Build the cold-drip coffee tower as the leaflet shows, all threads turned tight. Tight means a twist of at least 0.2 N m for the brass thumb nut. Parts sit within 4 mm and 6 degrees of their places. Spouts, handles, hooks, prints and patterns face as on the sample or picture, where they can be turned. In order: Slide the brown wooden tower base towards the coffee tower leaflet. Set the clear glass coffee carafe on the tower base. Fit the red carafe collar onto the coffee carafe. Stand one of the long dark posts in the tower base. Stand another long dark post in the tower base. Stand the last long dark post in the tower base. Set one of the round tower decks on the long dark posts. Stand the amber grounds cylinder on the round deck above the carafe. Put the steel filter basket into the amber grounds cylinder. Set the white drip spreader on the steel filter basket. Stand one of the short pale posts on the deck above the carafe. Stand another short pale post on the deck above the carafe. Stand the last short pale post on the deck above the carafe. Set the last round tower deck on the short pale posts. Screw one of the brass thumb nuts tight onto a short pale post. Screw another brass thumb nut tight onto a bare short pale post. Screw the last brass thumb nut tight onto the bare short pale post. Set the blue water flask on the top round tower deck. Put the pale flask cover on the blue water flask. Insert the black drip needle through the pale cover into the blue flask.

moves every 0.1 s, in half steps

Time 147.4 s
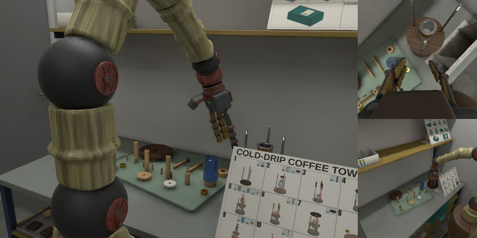C516 R543585478532594512537499407068e480468386

R400526535498482504500
R409530551499482503500
R415536560501482502500
R420544560502482499500
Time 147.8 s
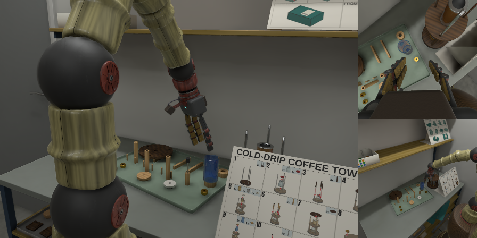C516 R524592487530594516549499413068e477469391

R420548553503482498500
R418550547505482497500
R422550539505484497500
R429550531504488499500
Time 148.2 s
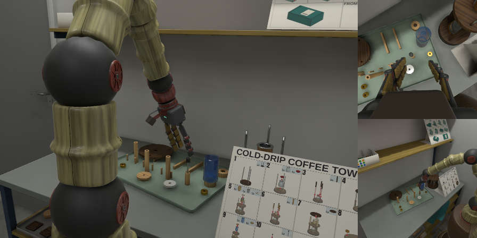C516 R507602497530593521559499419068e473473400

R444546524504492499500
R460540516
R477526509
R489516502
